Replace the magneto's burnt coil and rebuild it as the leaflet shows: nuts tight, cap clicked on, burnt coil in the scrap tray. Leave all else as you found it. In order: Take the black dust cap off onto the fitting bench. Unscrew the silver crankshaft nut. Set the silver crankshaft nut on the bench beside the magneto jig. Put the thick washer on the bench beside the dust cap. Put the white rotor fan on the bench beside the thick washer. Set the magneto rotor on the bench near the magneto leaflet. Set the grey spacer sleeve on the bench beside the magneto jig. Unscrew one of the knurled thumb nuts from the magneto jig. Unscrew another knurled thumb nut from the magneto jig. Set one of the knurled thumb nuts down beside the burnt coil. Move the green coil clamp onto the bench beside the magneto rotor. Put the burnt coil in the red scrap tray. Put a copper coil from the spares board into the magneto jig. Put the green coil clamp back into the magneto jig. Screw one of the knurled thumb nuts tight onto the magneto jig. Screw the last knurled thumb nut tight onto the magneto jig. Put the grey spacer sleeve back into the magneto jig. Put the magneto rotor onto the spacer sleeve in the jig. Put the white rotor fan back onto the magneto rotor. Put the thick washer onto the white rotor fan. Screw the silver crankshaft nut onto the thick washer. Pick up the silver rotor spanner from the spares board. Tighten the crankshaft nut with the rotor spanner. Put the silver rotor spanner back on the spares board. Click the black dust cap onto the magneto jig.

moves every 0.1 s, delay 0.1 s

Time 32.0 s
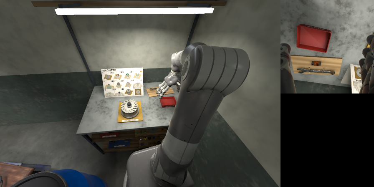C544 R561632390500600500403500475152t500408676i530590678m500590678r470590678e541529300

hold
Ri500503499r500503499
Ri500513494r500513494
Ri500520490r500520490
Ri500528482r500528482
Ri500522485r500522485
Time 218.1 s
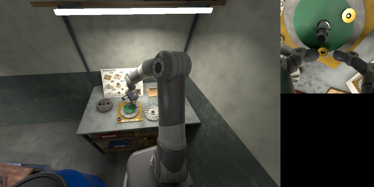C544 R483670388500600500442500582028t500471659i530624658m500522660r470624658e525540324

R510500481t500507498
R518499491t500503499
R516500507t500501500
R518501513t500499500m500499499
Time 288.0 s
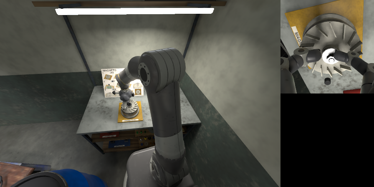C544 R476659379500600501516499599024t500477657i530624657m500524661r470623659e516533308

R521501493t500499501
R513500506
R506500522
R495500518
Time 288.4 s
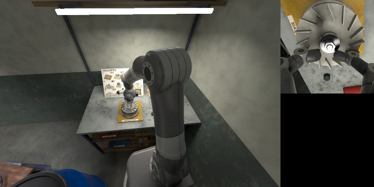C544 R482659382500600500517500599023t500476658i530624657m500522660r470623659e517533310

R484500506
R477499505t500502499e495505508
R477500509
R487501496t500505498
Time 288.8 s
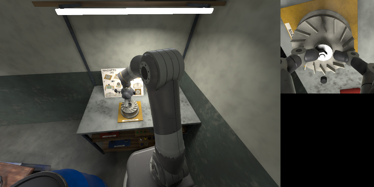C544 R474659385500600500516500599027t500472659i530624657m500522660r470623659e515535313

R495500479t500506498
R505499481t500502499r500503497
R515499494
R521501496t500499500
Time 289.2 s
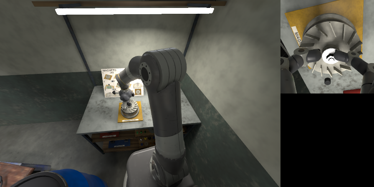C544 R476659379500600501516499599024t500477657i530624657m500524661r470623659e516533308

R522501493
R514500506
R506500522
R495500519
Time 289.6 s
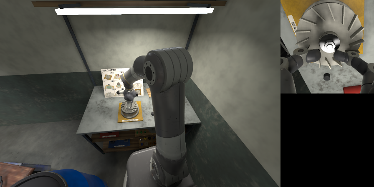C544 R482659382500600500516500599023t500476658i530624657m500522660r470622659e518533310

R484500506
R476499506
R478500508t500505498
R487501495t500506498
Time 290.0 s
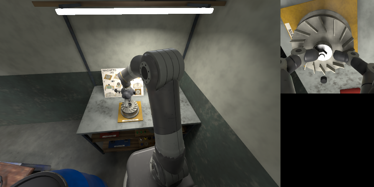C544 R474659384500600500516500599027t500472659i530624657m500522660r470622659e515535313

R495500479t500506498
R505499482t500502500
R515499494
R520500496t500499500
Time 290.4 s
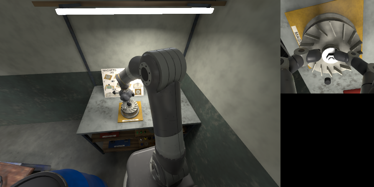C544 R476659379500600501516499599024t500477658i530624657m500524661r470622659e516533308

R519501492t500499500
R512501500m500497499
R502500511
R493500512
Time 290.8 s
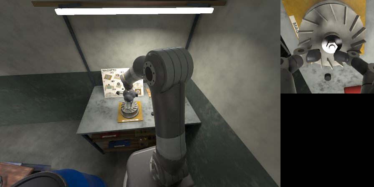C544 R481659380500600500517500599023t500476658i530624657m500522660r470622659e518532308

R488500505
R491500501
R497500500
hold
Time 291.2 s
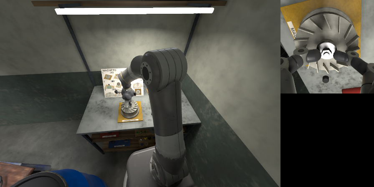C544 R477659381500600500517500599023t500476658i530624657m500522660r470622659e516533310

hold
R507500499
R514500499
R513500505
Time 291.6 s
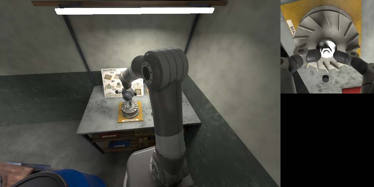C544 R480659381500600500517500599023t500476658i530624657m500522660r470622659e517533309

R507500511
R495501508
R484500503
R477499505
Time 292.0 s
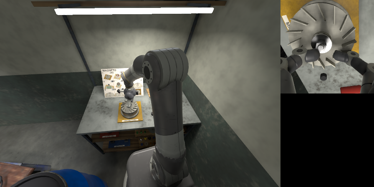C544 R479659383500600499516501599027t500472659i530624657m500522660r470622659e516534312

R477500508t500505498
R486502495t500506498
R495501480t500506498
R505499482t500502500
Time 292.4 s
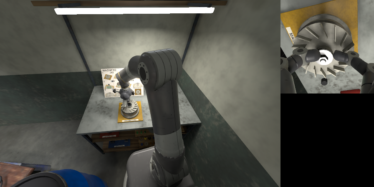C544 R473659380500600500517500599022t500476658i530624657m500522660r470622659e515534310

R515500494t500499500
R521501496
R520501492t500499500
R511500500
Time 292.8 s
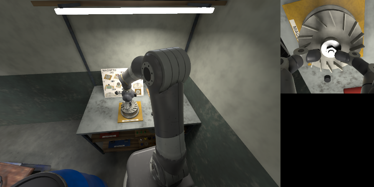C544 R480659377500600500516500599025t500476658i530624657m500525661r470622659e518532307

R501501511
R493501512
R488500505
R491499501
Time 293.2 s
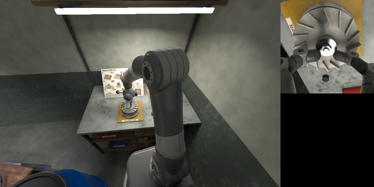C544 R478659381500600500517500599023t500476658i530624657m500522660r470622659e516533310

R497500500
hold
hold
Rt500504500m500496500r500502498
Rt500505500m500495500
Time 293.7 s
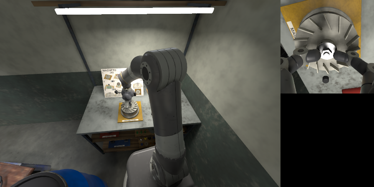C544 R477659381500600500517500599022t500476658i530624657m500521660r470622659e516533310

Rm500495500
Rt500499500m500495500r500503497
Rt500501499m500496498r500503497
Rt500507496i500497503m500487493r500500499
Rt500513492i500493506m500480487r500497503
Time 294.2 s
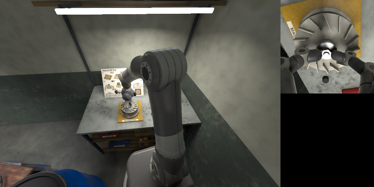C544 R477659381500600500517500599015t500478658i530624658m500516660r470620661e516533310

Rt500511494i500493506m500484491r500493505
R500500500500503500500t500509496i500492506m500488494r500492506
R500500500500519500500i500492506r500493505
R500500500500536500500i500492506m500486493r500492505
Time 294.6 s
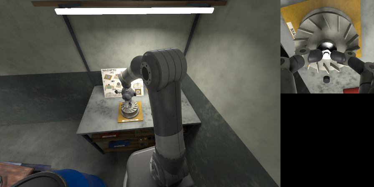C544 R477659381500600500529500596012t500480657i530615665m500515659r470612667e515533310

R500501500500544500500t500509496i500492505m500486493r500493504
R500501500500545500500t500510495i500492505m500484491r500494504
R500501500500545500500t500512494m500481490r500493504
R500501500500545500500t500513493i500493504m500479488
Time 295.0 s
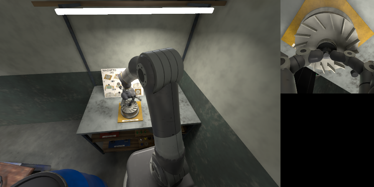C544 R478659381500600500578500563012t500480657i530606671m500515659r470605672e513533309

R500501500500545500500t500514492m500478487r500497501
R500502499500545500500t500515492i500495503m500477486r500498501
R500502499500545499500i500496502r500498501
R500502500500542499500r500496502
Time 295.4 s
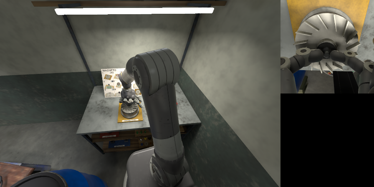C544 R478659381500600500600500490012t500480658i530600674m500516660r470600674e510533306

R500502500500527500500
hold
Ri500498500
hold
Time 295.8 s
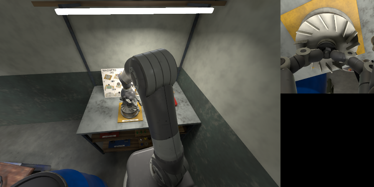C544 R478659381500600500595500468013t500480658i530597675m500516660r470597676e509533306

Rt500512494i500499500m500481489r500499500
Rt500504498i500501500m500493497
R500502500t500499500i500502500m500501500r500501500
R500501500t500498500m500502500r500501500
R500500500t500496500m500504500
R500494499t500495500m500505500
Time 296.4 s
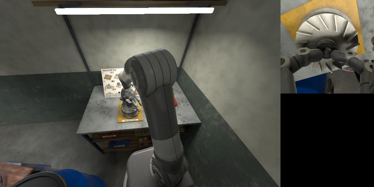C544 R478659381500600500594500467016t500478658i530598675m500518660r470597676e509533306

R501487501500501500500t500493500i500513492m500508500r500513492
R508479508500503500500t500495500i500516491m500506500r500520487
R517478517500506500500t500497500i500516490r500520487
R527489527500510500500t500499500i500514490r500515489
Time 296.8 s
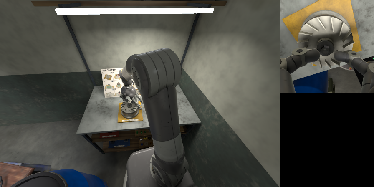C544 R482651384500600501593500462029t500473658i530612667m500525660r470613666e511532304

R534504533500513500500i500510492r500510492
R537511537500513500500i500509492r500507495
R538511537500513500500
R538511537500514500500r500502498e505514530
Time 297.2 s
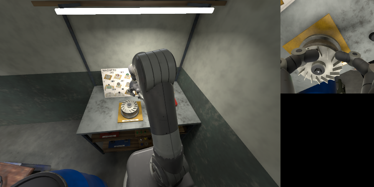C544 R497654400500600500583500445029t500472658i530623659m500525660r470624658e511537315

R538511537500514500500
R538511537501513500500i500501499
R537511536501513500500
R537511536501514500500
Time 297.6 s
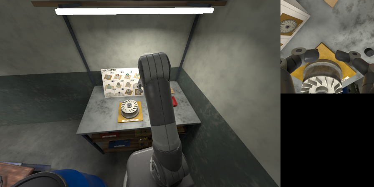C544 R514659416500600499570500428029t500472658i530624657m500525660r470624657e514545329

R538511537501514500500
R537510537501513500500
R537510536501513500500
R537511536501514500500
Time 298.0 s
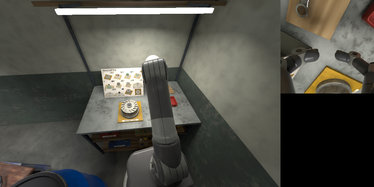C544 R531663433500600499553499415029t500472658i530624657m500525660r470624657e518557343

R537511536501514500500
R538511537501513500500
R537511537501513500500
R534510534501512500500
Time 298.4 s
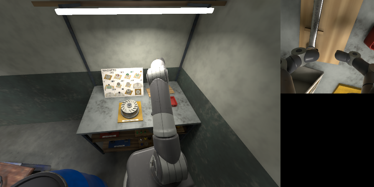C544 R548668449500600499534499406029t500472658i530624657m500525660r470624657e526575357

R529509529501510500500
R519506519502507500500
R511503511502504500500
hold
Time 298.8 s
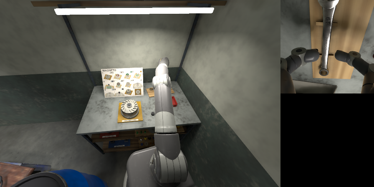C544 R557671458499600500522500403029t500472658i530624657m500525660r470624657e535589363

hold
R500500500
hold
R500501500
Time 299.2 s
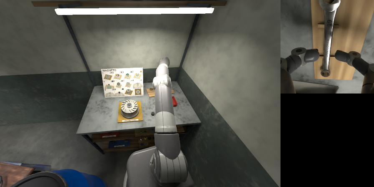C544 R557671458500600500522500403029t500472658i530624657m500525660r470624657e535589363

R500507500
R500513499
R500521499
R500525500
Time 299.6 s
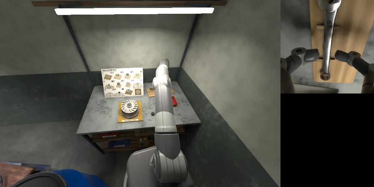C544 R557677458500600500522500403029t500472658i530624657m500525660r470624657e534591364

R500522500
R500514500
R500506500
hold
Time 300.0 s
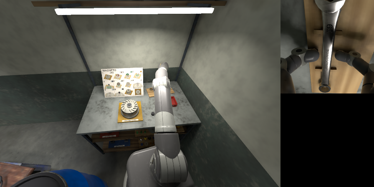C544 R557684458500600500522500403029t500472658i530624657m500525660r470624657e534593364

R500501500
hold
Rt500504500m500496500
Rt500505500m500495500
hold
Rt500504500m500496500
Rm500496501
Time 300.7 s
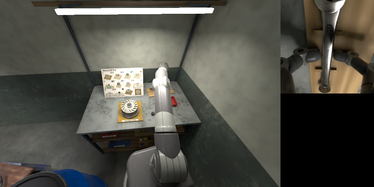C544 R557684458500600500522500403021t500476657i530624657m500521659r470624657e534593364

Rt500503500m500496500
Rt500503500m500501500
Rt500501499i500500501m500496498r500500501
Rt500506496i500496504m500488494r500497503
Rt500511494i500493506m500479489r500493506
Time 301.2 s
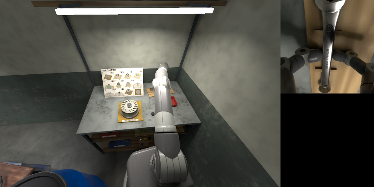C544 R557684458500600500522500403016t500479657i530624657m500518659r470624657e534593364

R500499500t500512493i500493506m500478488r500493506
R500492500t500513493i500492506m500478488r500492506
R500483499500499500500i500492506r500492506
R497473495500494500500i500492506r500492506
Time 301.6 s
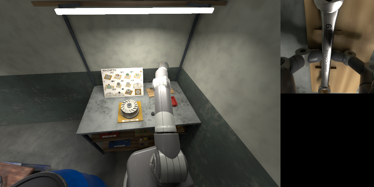C544 R557680458500600500523500403013t500480657i530615665m500516659r470615665e534591364

R493468490500487499500i500492505r500492505
R487474483500478499500i500492505r500492505
R483485477499472500500i500492505r500492505
R483491475499469500500i500492505r500492505e495465481
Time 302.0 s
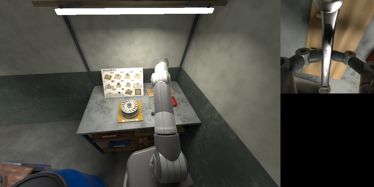C544 R552670451500600501552501414013t500480657i530606671m500516659r470606671e530576358

R482491475499468500500i500492504r500492505
R482490474499468500500
R481491475499469500500
R483492475499469500500i500496501r500499500
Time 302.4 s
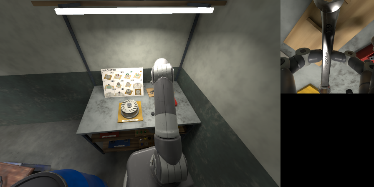C544 R544666440500600500587500450013t500480657i530598675m500516659r470598675e528562348

R483492474499468500500
R482491474500469500500
R482491475500469500500t500513494r500498500
R483491475499469500500
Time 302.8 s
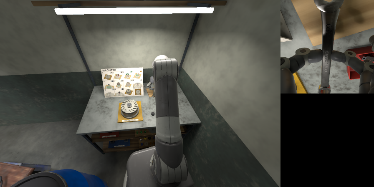C544 R536663428500600501600500497013t500480657i530594676m500516659r470597675e528551339

R482492475499469500500r500497501
R482491475499468500500
R482491475499468500500
R483492475499469500500
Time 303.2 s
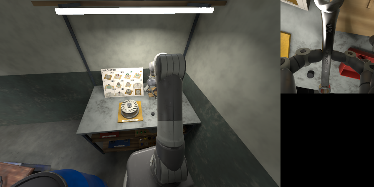C544 R529660419500600501592499540013t500480657i530594676m500517659r470595676e528545332

R482492474499469500500
R482491474499469500500
R482491475499469500500
R483492476499469500500
